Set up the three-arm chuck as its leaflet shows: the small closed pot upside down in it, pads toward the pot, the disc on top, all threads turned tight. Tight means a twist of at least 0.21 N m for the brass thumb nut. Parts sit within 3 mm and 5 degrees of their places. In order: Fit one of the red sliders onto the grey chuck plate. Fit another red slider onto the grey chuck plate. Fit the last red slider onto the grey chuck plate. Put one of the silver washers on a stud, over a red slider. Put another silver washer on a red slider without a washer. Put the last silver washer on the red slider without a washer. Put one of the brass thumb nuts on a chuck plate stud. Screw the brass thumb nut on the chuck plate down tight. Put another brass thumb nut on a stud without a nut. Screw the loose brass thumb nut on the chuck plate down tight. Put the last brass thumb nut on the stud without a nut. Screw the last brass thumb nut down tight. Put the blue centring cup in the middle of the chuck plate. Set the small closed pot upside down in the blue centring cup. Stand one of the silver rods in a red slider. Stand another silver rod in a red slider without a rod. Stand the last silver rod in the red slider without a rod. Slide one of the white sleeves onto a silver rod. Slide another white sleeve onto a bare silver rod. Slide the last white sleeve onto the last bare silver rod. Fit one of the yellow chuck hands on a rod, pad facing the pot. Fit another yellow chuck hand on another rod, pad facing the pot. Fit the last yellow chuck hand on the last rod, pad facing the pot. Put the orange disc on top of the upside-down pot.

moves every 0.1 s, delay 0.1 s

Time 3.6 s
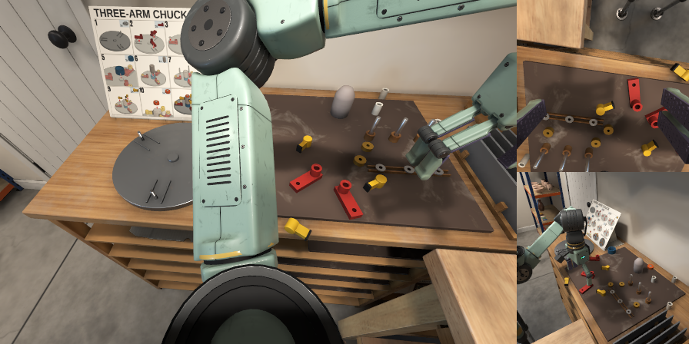C551 R576561305500600500400500494120e494531328

hold
R500497500
R500491500e500491500
R500485500e500484500
R500485500e500483501
R500491500e500490501
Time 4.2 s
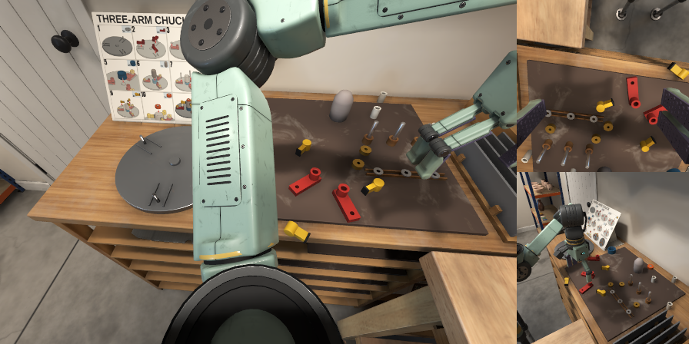C551 R576561305500600500400500494120e494532328

hold
hold
hold
hold
hold
R495501503500499500460
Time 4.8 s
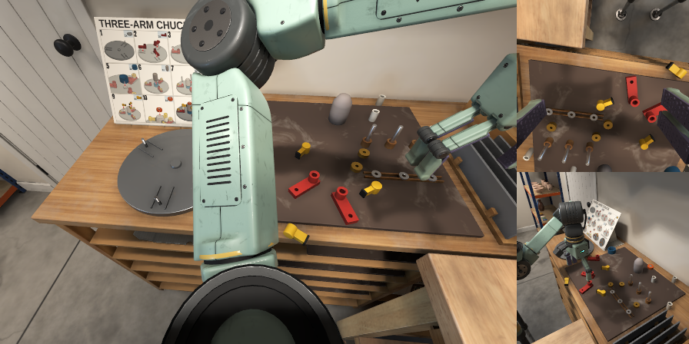C551 R576561305500600500400500494120e494531328

R489504506500498500460
R482517509500497500460
R478531511500496500460
R476539513500495500460
R476539513500494500460
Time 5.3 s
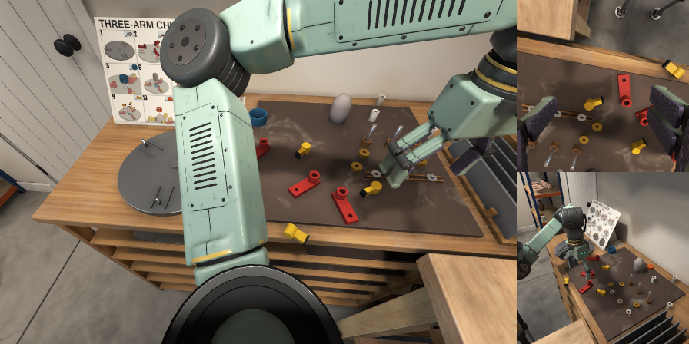C551 R567571309500600500401500488097e486536329

R477538512500495500460
R478538511500495501460
R481536510500495501468
R485533508500496500500
R490527505
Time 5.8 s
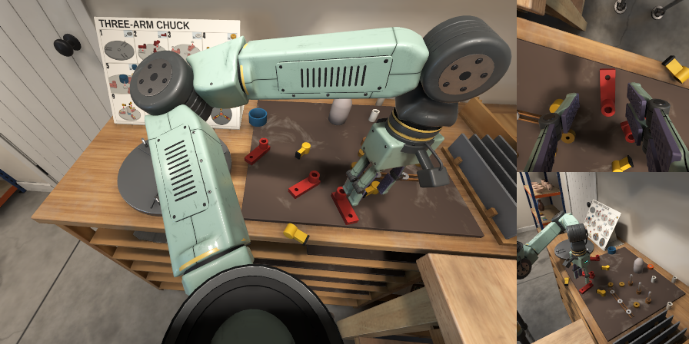C551 R556592315500600500402500479051e470549330

R496518502500499500500
R499509501
hold
hold
R500508500
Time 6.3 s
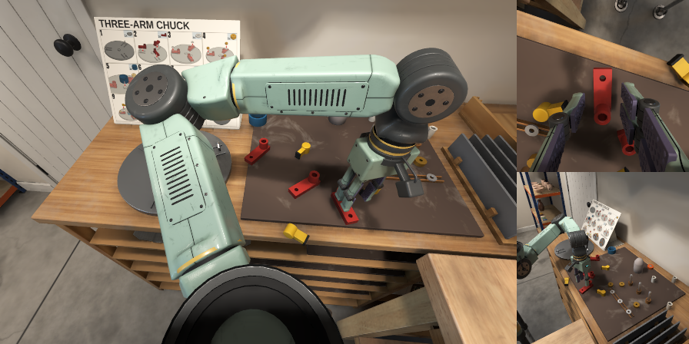C551 R554599316500600500403500477042e466554330

R500518500
R500523500
R500523500
R500519500
R501513500
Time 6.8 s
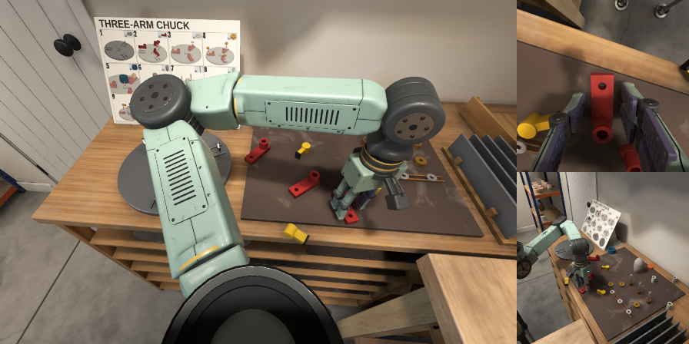C551 R554609316500600500403500477042e466558331

R500507500
hold
hold
R500499500500500500476
hold
hold
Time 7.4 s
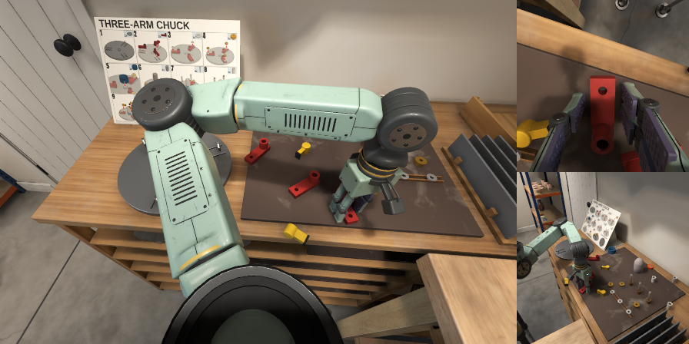C551 R554611316500600500403500477042e465560331

hold
hold
hold
hold
hold
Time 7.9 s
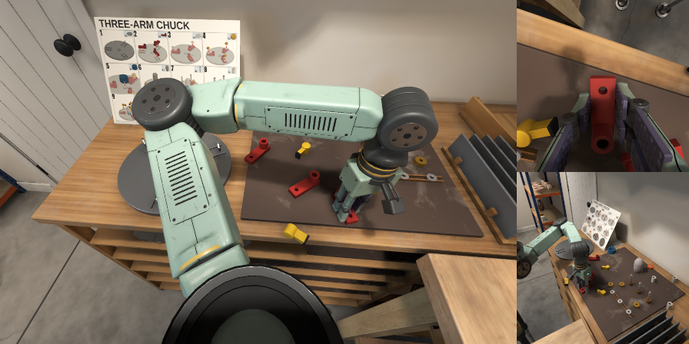C551 R554611316500600500403500477027e465560331

hold
hold
R499489500
R497478501500499500500
R488471508500496500500
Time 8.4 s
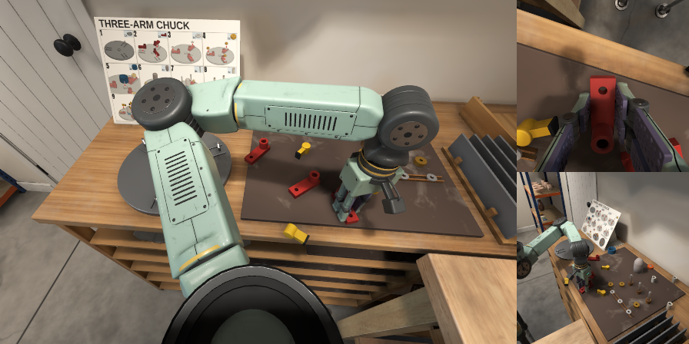C551 R554608316500600500403500477027e465558331

R476470515500491500500
R465478521500484500500
R460490524500478501500e459487470
R457496526500474501500e458480462
R455496526500472500500e462486462
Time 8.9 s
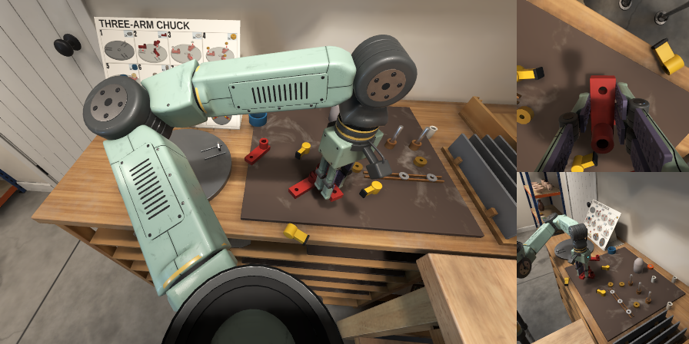C551 R540597324500600500410500456027e451553321

R455495526500470500500
R455496527500469501500
R456496526500469501500
R456496526501469501500
R456496526501469501500
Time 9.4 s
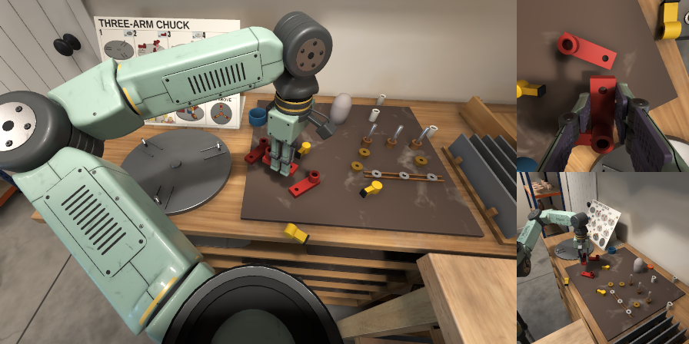C551 R515595339500600499448499415027e434549303

R457496526500470500500
R457496526500470500500
R457496526501470501500
R456496526501471501500
R457496526501473501500
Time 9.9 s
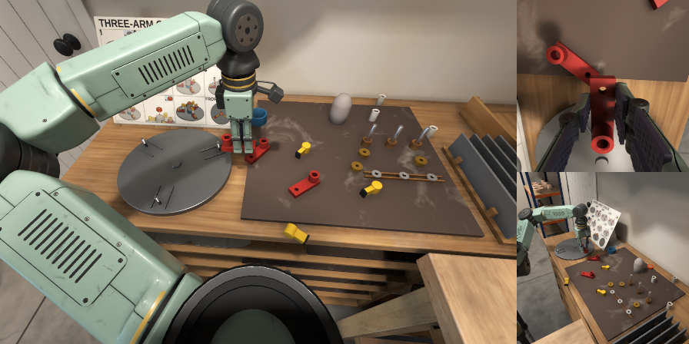C551 R489592354500600500509500400027e427547290

R459501524500476501500
R465506521500480500500
R478511514501488500500
R490514507501494501500
R497510502
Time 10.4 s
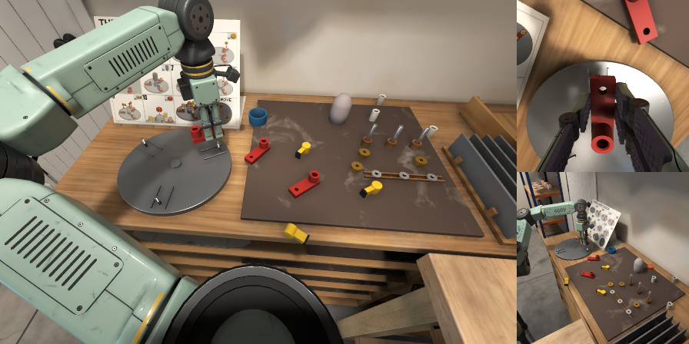C551 R472594364501600499542499409027e425548288

hold
hold
hold
R501504500
R501508500
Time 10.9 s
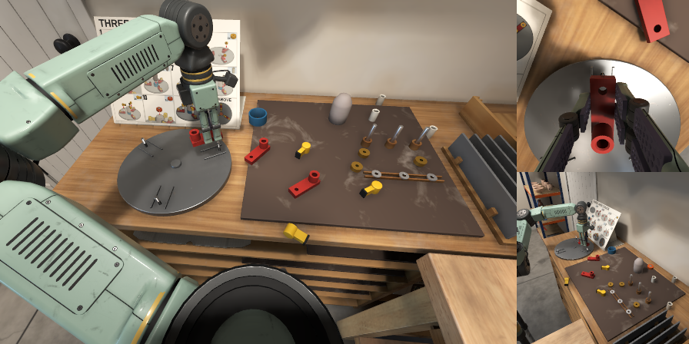C551 R471597365500600500544500410027e425549288

R501510501
R501510501
R500510500
R500510499
R500514500
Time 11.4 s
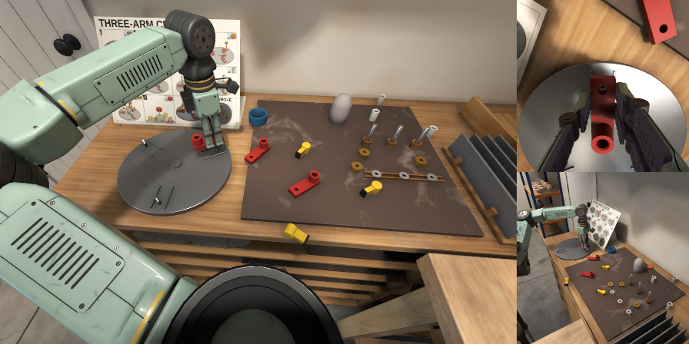C551 R471602365500600500544500410027e424551288

R500517500
R500517500
R500513500
R500508500
hold
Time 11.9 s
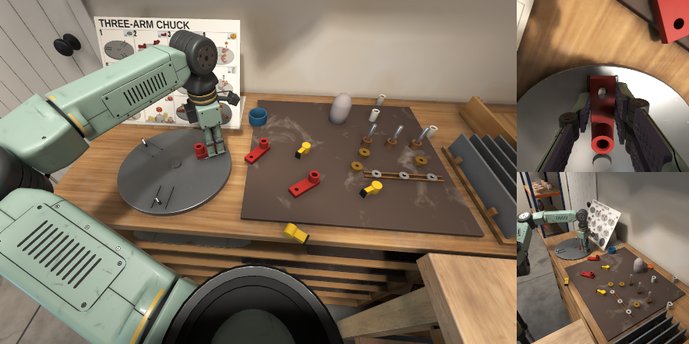C551 R471610365500600500544500410027e423555288

hold
R500500500500501500510
hold
hold
hold
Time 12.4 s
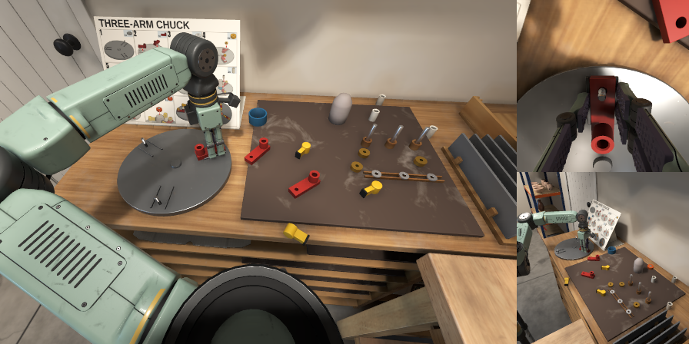C551 R471610365500600500543500410034e423555288

hold
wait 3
R500488500
R502476500500499500505
R511467498500496500500
R523465496500492500500
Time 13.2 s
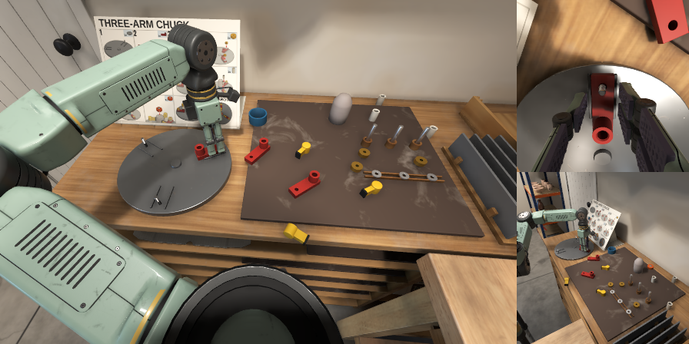C551 R472605365500600500544500410037e424552288

R537473494500485500500
R545487492500480500500
R548496492500478500500e515492519
R543502492500480500500e512503521
R529509495500487499500
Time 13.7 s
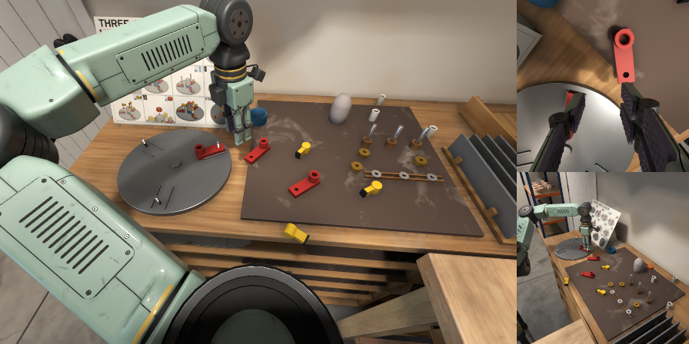C551 R491594361499600500568501426042e431543295

R515513498500493499500
R506509499
hold
hold
R499500500
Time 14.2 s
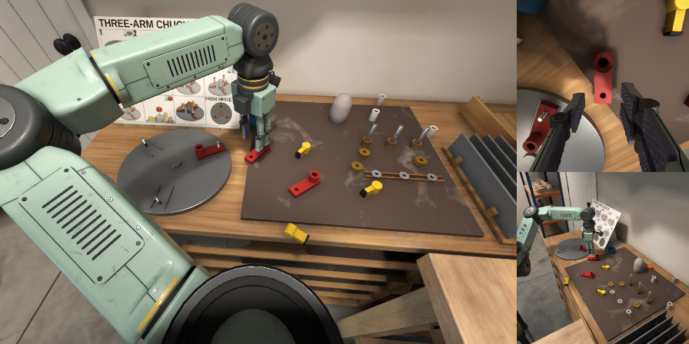C551 R500598360500600500577500436042e433544299

hold
hold
R500509500
R501518500
R501523500
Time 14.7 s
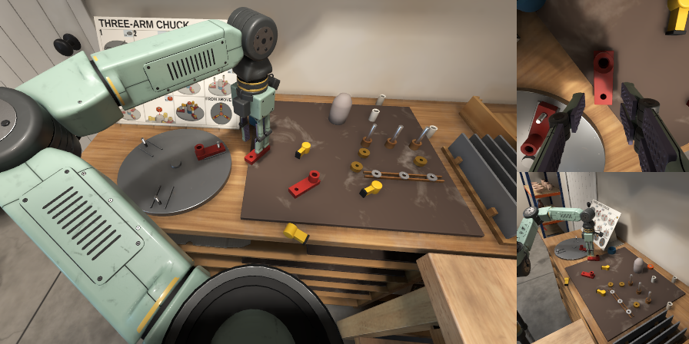C551 R500600360500600500577500436042e433545299

R500524500
R500520500
R500514500
R500507500
R500502500
